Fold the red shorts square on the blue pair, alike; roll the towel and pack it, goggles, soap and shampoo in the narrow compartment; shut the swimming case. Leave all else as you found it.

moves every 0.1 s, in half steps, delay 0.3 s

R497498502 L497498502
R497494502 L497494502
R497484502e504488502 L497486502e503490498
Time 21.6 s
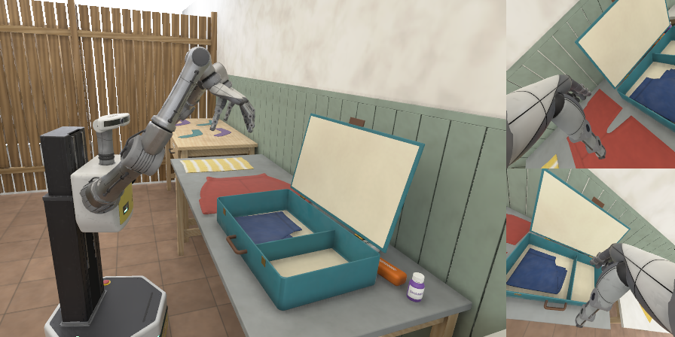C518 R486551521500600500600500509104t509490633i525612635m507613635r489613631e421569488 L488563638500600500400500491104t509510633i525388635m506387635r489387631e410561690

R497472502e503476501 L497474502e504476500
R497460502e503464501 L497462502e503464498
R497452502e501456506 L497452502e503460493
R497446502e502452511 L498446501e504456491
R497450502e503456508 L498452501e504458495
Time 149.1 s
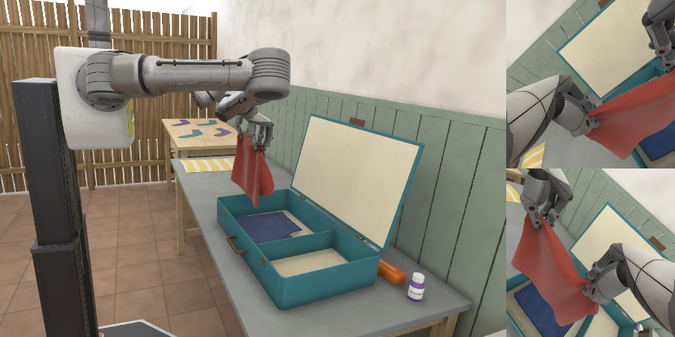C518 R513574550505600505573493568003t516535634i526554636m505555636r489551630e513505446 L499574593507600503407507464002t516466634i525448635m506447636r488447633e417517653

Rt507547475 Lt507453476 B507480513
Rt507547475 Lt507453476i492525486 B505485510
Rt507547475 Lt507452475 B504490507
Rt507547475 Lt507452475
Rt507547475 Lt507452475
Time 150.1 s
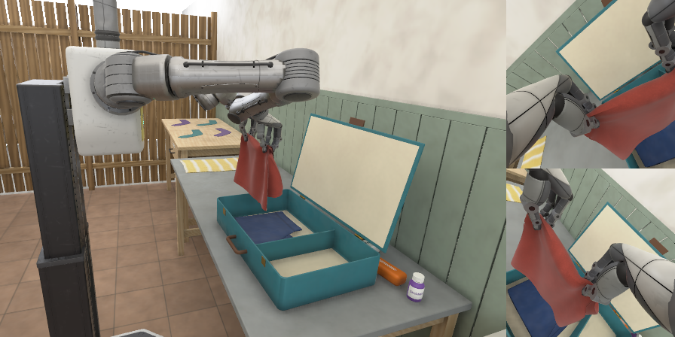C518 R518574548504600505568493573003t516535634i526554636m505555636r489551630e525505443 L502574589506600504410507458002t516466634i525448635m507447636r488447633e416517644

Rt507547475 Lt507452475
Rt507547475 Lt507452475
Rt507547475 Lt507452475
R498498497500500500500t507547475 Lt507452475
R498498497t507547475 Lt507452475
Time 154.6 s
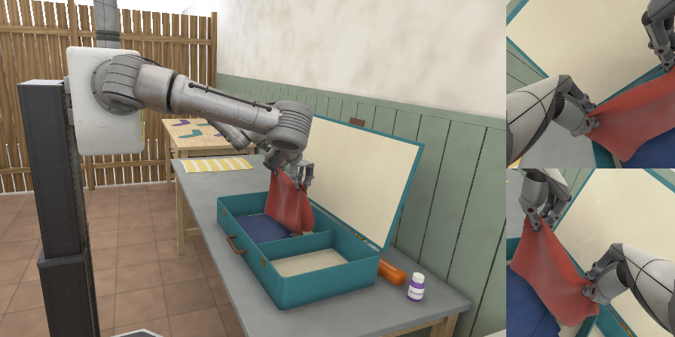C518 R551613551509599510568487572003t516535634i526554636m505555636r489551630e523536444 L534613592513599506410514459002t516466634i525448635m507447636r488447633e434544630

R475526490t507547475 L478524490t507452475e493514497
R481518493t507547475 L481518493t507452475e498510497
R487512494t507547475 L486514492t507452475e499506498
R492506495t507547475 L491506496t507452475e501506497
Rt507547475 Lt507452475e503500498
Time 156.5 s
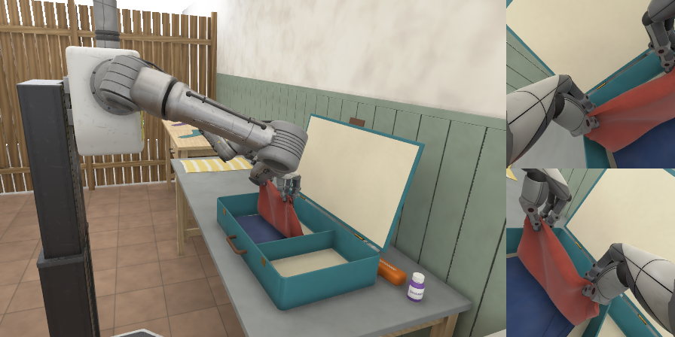C518 R540624547509599510568486572003t516535634i526554636m505555636r489551630e519547439 L523624588513599506410514459002t516466634i525448635m507447636r488447633e428552630

R474524488t507547475 L474522488501500502500t507452475
R475524490t507547475 L474524488t507452475
R475524490t507547475 L475524490t507452475
R475524490498500501500t507547475 L476524492498498501500t507452475e493512497
R475524490t507547475 L476524492t507452475
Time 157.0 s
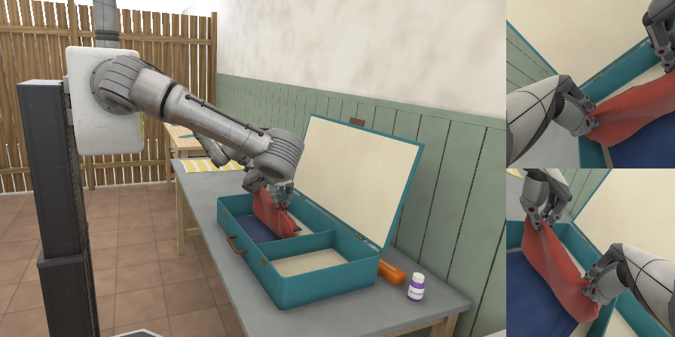C518 R533631544509599509568487572003t516535634i526554636m505555636r489551630e517553438 L516631585512599506410513459002t516466634i525448635m507447636r488447633e424557629

R475526490498500501500t507547475 L478524490499500503500t507452475
R478526490497500502500t507547475e493514504 L476526489t507452475
R479526489t507547475e495512503 L475526490499500503500t507452475
R478526490498498501500t507547475e494514501 L476526492t507452475
R476526489498498501500t507547475e491518501 L478526490498500501500t507452475
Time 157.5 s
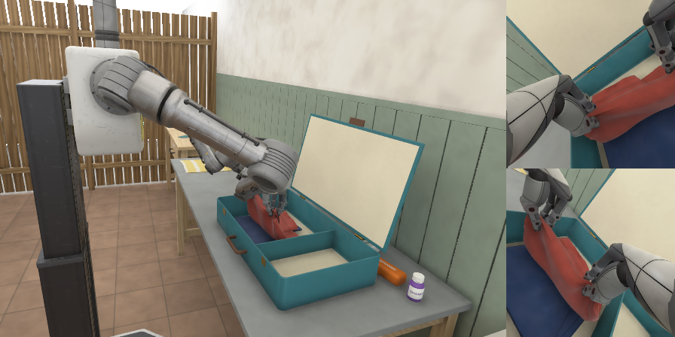C518 R526638542508599508568489572003t516535634i526554636m505555636r489551630e514559437 L510638583510599505410511458002t516466634i525448635m507447636r488447633e422562628

R479526489499500503500t507547475e488518500 L478526490498500504500t507452475
R478526490499500503500t507547475e489518502 L479526492t507452475
R480524491498500501500t507547475 L483524492t507452475
R483522492t507547475 L483522492498500501500t507452475
R487516494498498501500t507547475 L487514494t507452475
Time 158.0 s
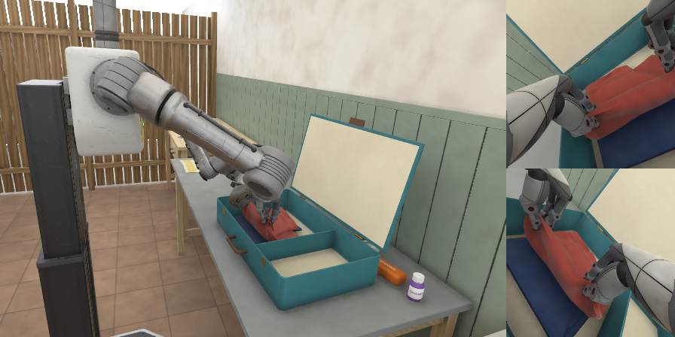C518 R521646539506600506568491573003t516535634i525554636m505555636r489551630e512563436 L504646581508600504410509458002t516466634i525448635m507447636r488447633e419566627

R490510495t507547475 L491510496t507452475
R495506496t507547475 Lt507452475
Rt507547475 Lt507452475
Rt507547475 L497498499t507452475
Rt507547475 Lt507452475
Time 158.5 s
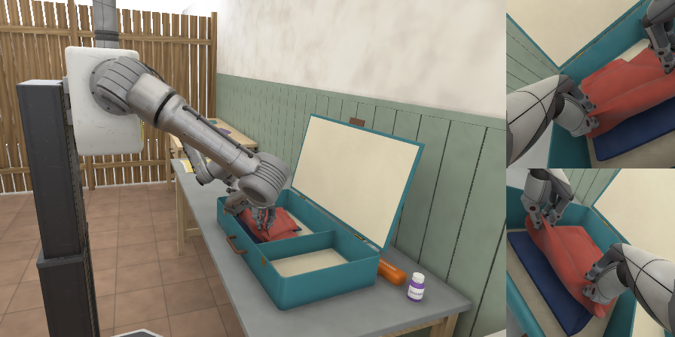C518 R517651538505600505568493573003t516535634i525554636m505555636r489551630e510566436 L501651579507600503410508458002t516466634i525448635m507447636r488447633e417569626

Rt507547475 Lt507452475
Rt507547475 Lt507452475
Rt507547475 Lt507452475
Rt507547475 Lt507452475
Rt507547475 Lt507452475
Rt507547475 Lt507452475
Rt507547475 Lt507452475
Rt507547475 Lt507452475
Rt507547475 Lt507452475
Rt507547475 Lt507452475
Rt507547475 Lt507452475
Rt507547475 Lt507452475
R497500499t507547475 L497500499t507452475
R494502499498500501500t507547475 L496502498499500503500t507452475
R493506497t507547475 L493506497t507452475
R491508496498500501500t507547475 L491508496t507452475
R488512496498500501500t507547475 L488512496499500503500t507452475
R487514494497500502500t507547475 L488514496t507452475
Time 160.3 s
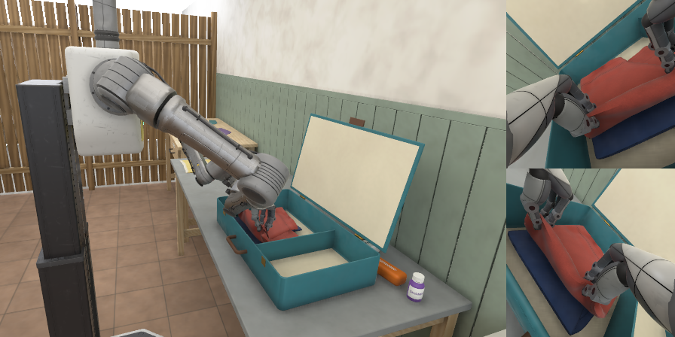C518 R517652538504600504568494573003t516535634i525554636m505555636r489551630e510567437 L500652579506600503410506458002t516466634i525448635m507447636r488447633e417569626

R487514494t507547475 L488514496499500503500t507452475e503502498
R486514497498498501500t507547475r500497499 L487514494498500504500t507452475e503500498
R486516497498498504500t507547475 L488514496t507452475e499502498
R488516496t507547475 L486514497498500504500t507452475
R490514495497500502500t507547475r501496498 L488514496t507452475
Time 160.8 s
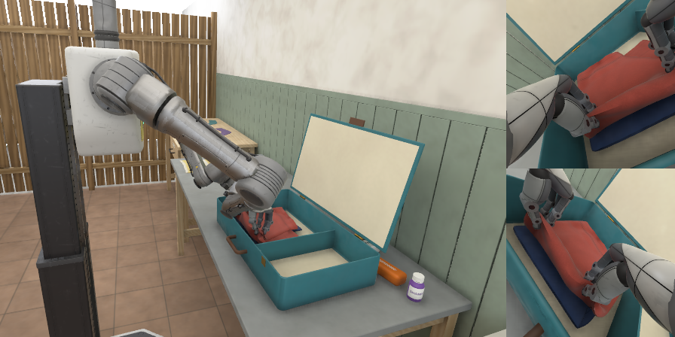C518 R514655537503600502569496573003t516535634i525554636m505555636r489551630e508569437 L497656578503600502409504458002t516466634i525448635m507447636r488447633e416570625

R490514495t507547475 L488512496t507452475
R490512495t507547475 L489510497499500503500t507452475
R490512495499500503500t507547475 L492508498t507452475
Rt507547475 L496506500t507452475
Rt507547475 Lt507452475
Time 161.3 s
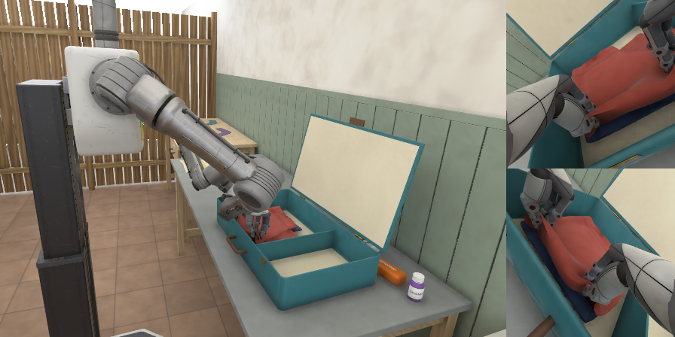C518 R511659536501600501568499573003t516535634i525554636m505554636r489550630e507571438 L494659577501600501409501458002t516466634i525448635m507447636r488447633e415572624

Rt507547475 Lt507452475
Rt507547475 Lt507452475
Rt507547475 Lt507452475
R498506497498500501500t506546476i492473486m500485492r500498499 Lt507453476i492524487r500501499
Rt504533486i496485493m501495496r499505500 Lt504466486i496512494m499505495r500495499
R495504496t500509496i499506499m501511499r499512501 L496504500t500491497i500490501m500487500r500486500
R495504496497500502500t499493500i499516500m500520501r500523501 L496504500499500503500t499508500i500481500m500481499r501483500
R496502498t498489500i498519500m500519500r500520501e506490510 Lt498511500i500478500m500484499r501482500
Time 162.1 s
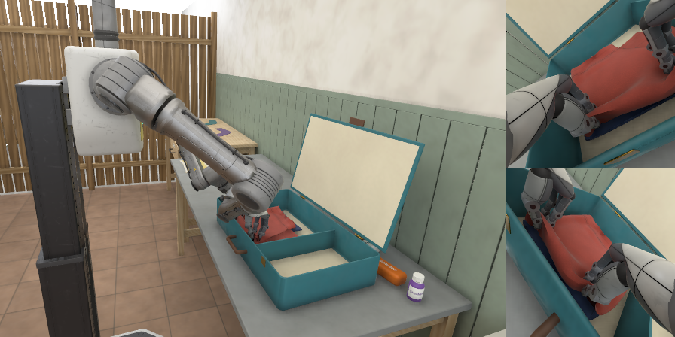C518 R511660536500600500569499573003t516534634i526554636m506554636r489551630e507571438 L494660577500600500409500458002t516466634i525448635m507447636r488446633e415572624

Rt498487501i498520499m499516500r500514500 L498500501499498503500t498514501i499480499m500484500r500490499
R500500500497500502500i497517499m499511500r500505500 L498498501498498504500t499509500i498485499m500488500r500495499
R499498498t500499500i497513499r500501500 Lt500502500m500491500
R497496499498500504500 L499498498499500503500t500498500
Rt500502500i500503500 L498498497i500499500m500499500
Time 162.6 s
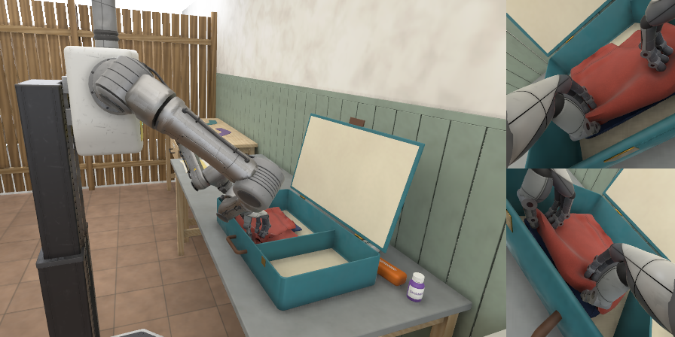C518 R510660535499600499569502573035t514525634i525574634m506577634r489576631e508570439 L493660577498600499410498457036t514476634i525424635m506424635r489425632e415571625

R500498500498500501500i501501501m501500501 L499496498499500503500t501483497i501504500m500502500r500498500
R499498498498500501500i501499501m501499500 L497498499t503468490i500515498m500509498
Ri502498502m501498501 Lt505458481i499524495m500513497r500499500
Ri502497501m500498500 Lt503471486m500512497r500503500
Ri501496501m500497501 L499498498t499490496i500511498m500507499r500505500
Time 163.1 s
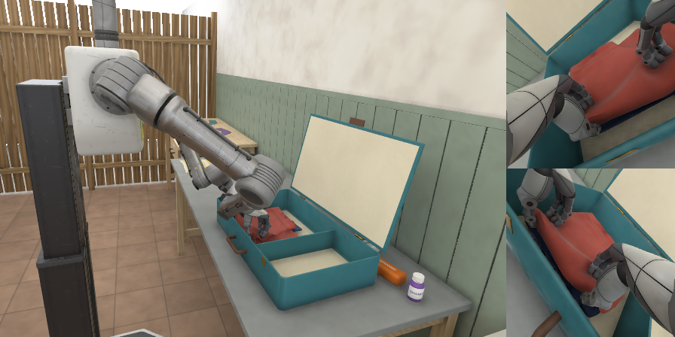C518 R510660535497600497569505573040t514525634i523582634m506580635r489576631e509569440 L493660577496600498410495457031t516467633i524420634m506420634r489423631e416570625

R497500499i501496500 Lt498498500i500507499m500504500r500505500
Ri500497500m500498500 Lt498503503i500504500m500503501r500505500
Ri500497500 Lt498506504i500501500m500502501r500505500
Rm500499500 Lt498507504i500500501m500501501
R496496498498500501500i500498500m500499500 L496494498498500501500t498505502r500503500
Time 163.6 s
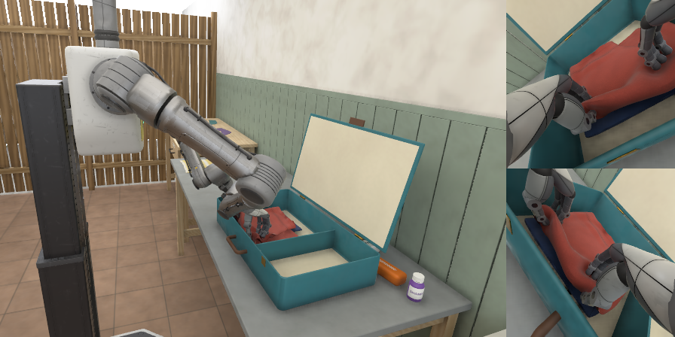C518 R510659536497600497569505573035t514525634i525577636m507577636r489576631e509569440 L493660577496600498410495457005t519450628i524430634m507428634r489427632e416570625

R495488496497498502500 L496488498498500504500t499504501i500499500r500503500
R493478497495498503500 L493478497498500504500t499503501i500499500m500501500
R492468498496500505500 L493468497499500506500
R492462495496502505500i500501500 L491460496497500507500t499502501i500499501e511470517
R492456495 L492456498e509468518
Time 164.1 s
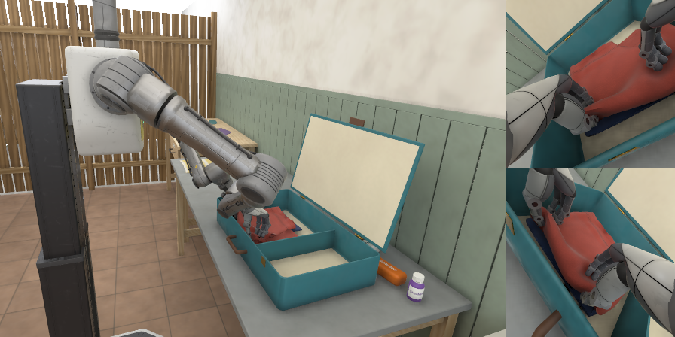C518 R509658535496600495568507573033t514525634i525575636m507575636r489576631e510566440 L493658577494600497410493458014t517460633i524430635m507429635r489432632e416569626

R497452495498500501500 L493452500
R496452493e520464497 L492452503
R496452490 L490452504r500502500
R500454488 L490452506
R500456488 L493456507
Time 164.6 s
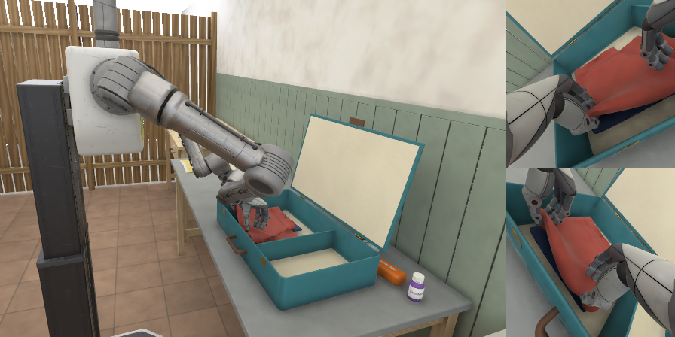C518 R508646534493599493568510572034t514526634i525576636m507575636r489576631e515559439 L490646576491600496410490458018t516463634i524428636m507429635r489433632e417562631

R500462488 L494462509t499506500i501501500r500495500e501470513
R501470490 L494470506t498510500i501498500m500496500r500491500
R502478492 L496478505t498510500i500496500m500494500r500490500
R500488496 L498488501i500496500
hold
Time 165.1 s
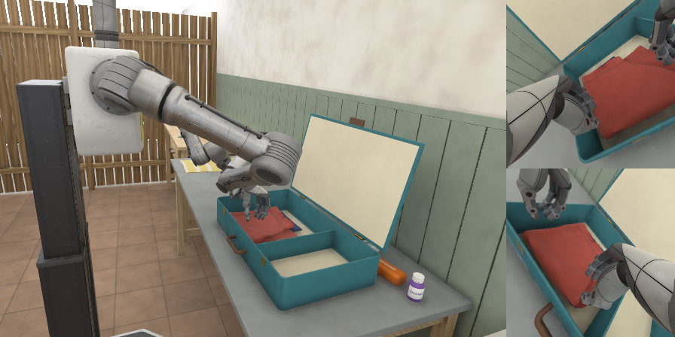C518 R508635532493599493568510572034t514526634i525576636m507575636r489576631e517551436 L489635579491600496410490458020t516466634i525429636m507430635r489431632e415554635

hold
R499498498
hold
R499492494 L506498499
R500484488 L515498498
R504474481502502499500 L527498495499502503500
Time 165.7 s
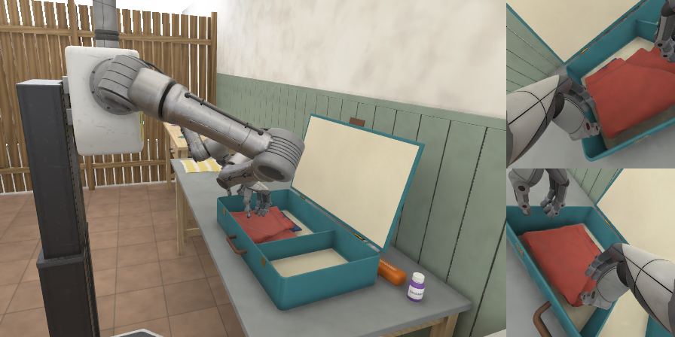C518 R508633531493599492568511572034t514526634i525576636m507575636r489576631e518550435 L489633579491599496410490458033t515474634i525425636m507424635r489423632e415554635

R508466476502504499500e509472480 L538500493
R508462471500504500500 L546504495499502503500
R506458468500506500500 L553508495498502504500
R506456468501506497500m500501500 L553510495498502504500e546496476
R505460471501504497500 L551512494499500503500e548496475
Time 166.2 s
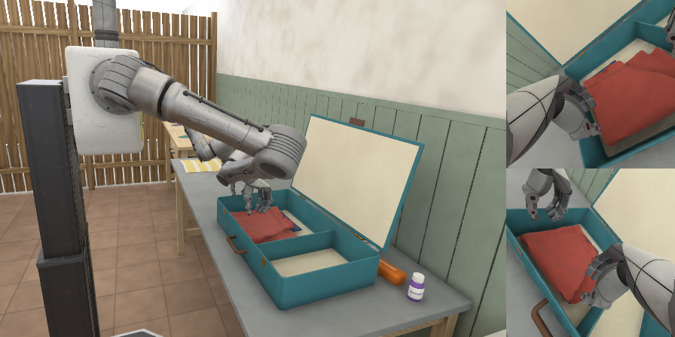C518 R510626526493600493570510571034t514526634i525576636m507575636r489576631e519545430 L497634578489599495410488459033t515474634i525425636m507424635r489423632e422554633

R504466476500504500500 L549514495499500503500e542502473
R505472478500506500500 L547518496498502504500
R503476482500506500500 L546518497498502504500
R500480486502506499500 L544520498499502503500
R501486490 L542520500499502503500
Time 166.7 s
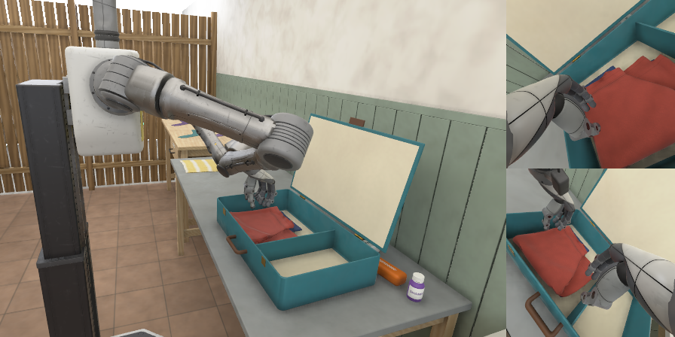C518 R512616519494600495574508567034t514526634i525576636m507576636r489576631e520538422 L512639577484598493410482460033t515474634i525425636m507424635r489423632e433554626

R500492496499504498500 L539522499
R499496498 L540526501498500504500
R497498499 L539532502498502504500
L536538501498502504500
L529544501499502503500e530516458
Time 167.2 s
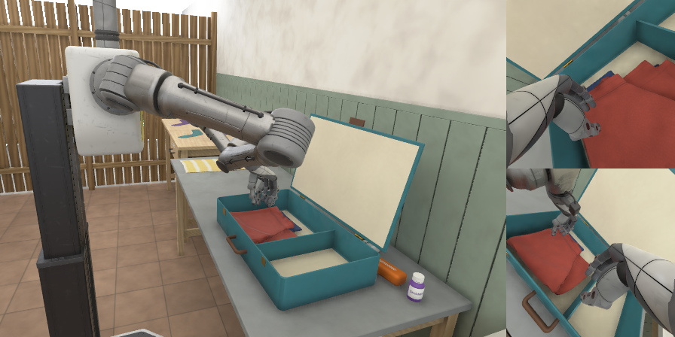C518 R512613517495600495576507564034t514526634i525576636m507576636r489576631e519537420 L522645577480598492410479462033t515474634i525425636m507424635r489423632e442556618

L520542502499502503500
L509538504
L501530502
L498522501
L498512501
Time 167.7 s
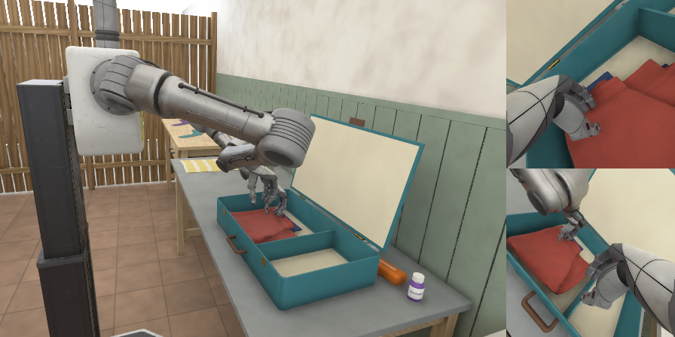C518 R512613516495600495576507564034t514526634i525576636m507576636r489576631e519537420 L531657577475596490411473464033t515474634i525425636m507424635r489423632e448561608

L496508500m500499501
Li500496501r500500499
Lm500498502
Li500495501m500497502
Li500494501m500496502
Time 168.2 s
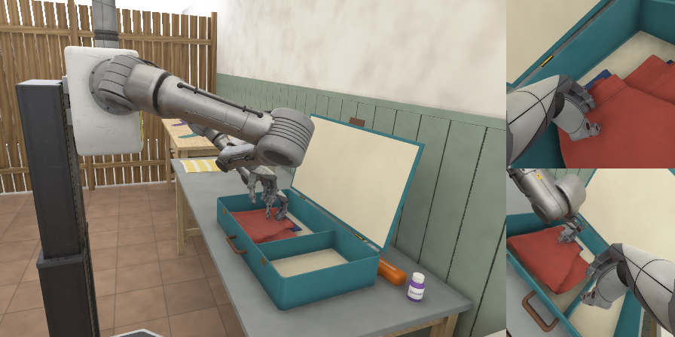C518 R512613516495600495576507564034t514526634i525576636m507576636r489576631e519537420 L532659577476597491410475464031t515474634i525427635m506426634r489424631e448563607

R497498502 Li501493501
R498498504 Lm500495501
Li501493501
Li501492502m500494502
hold
Li501491502
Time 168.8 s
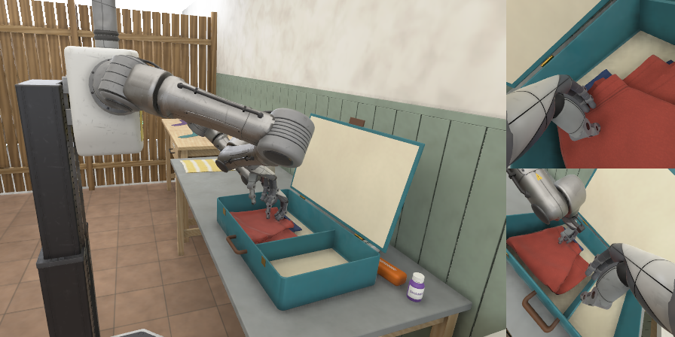C518 R512613517495600495576507564034t514526634i525576636m507576636r489576631e520537420 L531659577477597491410475464032t515474634i525427635m506425635r489424631e448563607

L496508500m500494502
L501508502
L505508504i500490502
L508508505m501494502
L506508506i501489502
L506506506m501493501
L507506507
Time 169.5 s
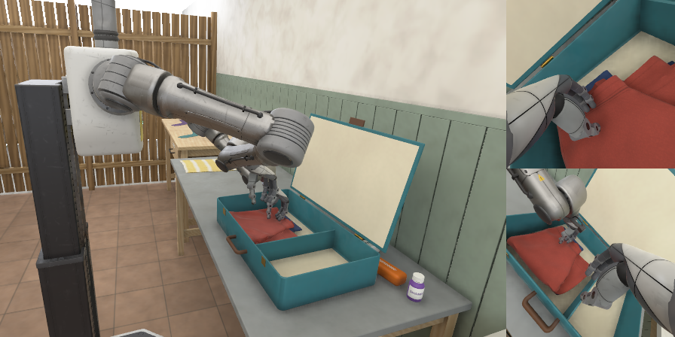C518 R512613517495600495576507564034t514526634i525576636m507576636r489576631e520537420 L533660578477597491410475464032t515474634i524426635m506425635r489424631e449563605

L509506506i501489501
L509506506i501488501m500494502
Lr500500501
Li501487501
hold
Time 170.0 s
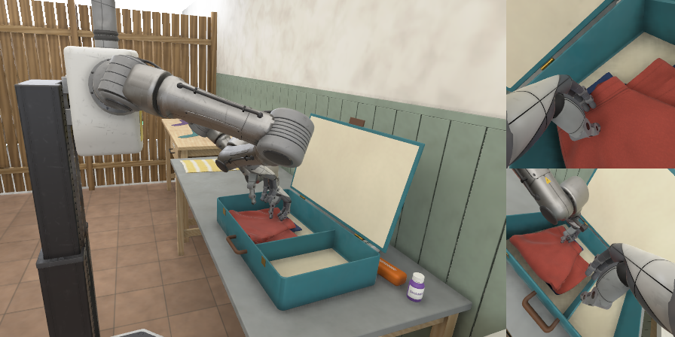C518 R512613517495600495576507564034t514526634i525576636m507576636r489576631e520537420 L536660579476597490410474464032t515474634i525426635m507424635r489424631e450563603

hold
Li501488502
Li501488502
Lm500494503
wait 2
Li501488502m499493502
L499506503
L502506503
L506506506i501487501
L509504506
L509504506m501493501
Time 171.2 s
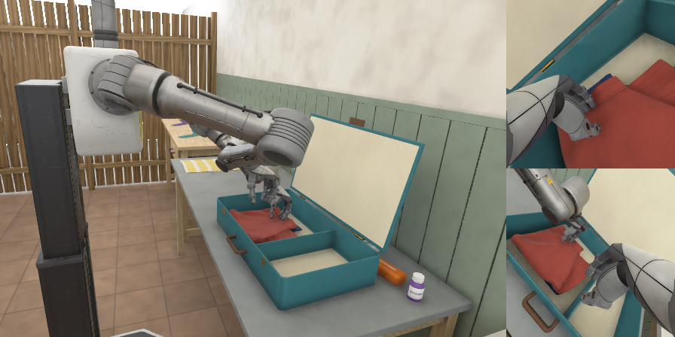C518 R512613517495600495576507564034t514526634i525576636m507576636r489576631e520537420 L536660579476597491410475464033t515474634i525425636m506424636r489424632e451563603

L509504506
L506504506m501494501
hold
Li501489501m500496501
Li501490501
